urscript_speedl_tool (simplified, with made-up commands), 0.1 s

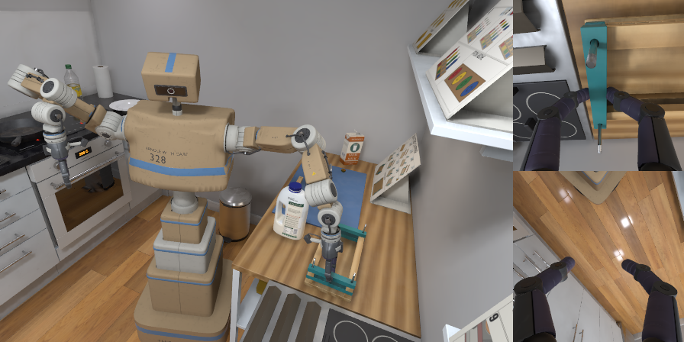R -616 580 872, 0 100 -1, 54 0 -84, 62, tips 0 -40 146, 0 39 147. L 302 759 670, 18 98 -11, 43 2 90, 15, tips 0 15 145, 0 -16 146. Base. Camera 837, 4 50 87, 100 -7 0

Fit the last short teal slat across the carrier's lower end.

right: speedl(in_tool([0.000, 0.000, 0.000, 0.00, 0.00, 0.00]), a=5)
right: rq_move(130)
right: set_thumb([0.000, 0.000, 0.000])
right: set_index([0.000, 0.000, 0.000])
left: speedl(in_tool([-0.002, -0.002, -0.010, 0.00, 0.00, 0.00]), a=5)
left: rq_move(254)
left: set_thumb([0.000, 0.150, 0.080])
left: set_index([0.000, -0.230, 0.170])
set_base([0.000, 0.000, 0.00])
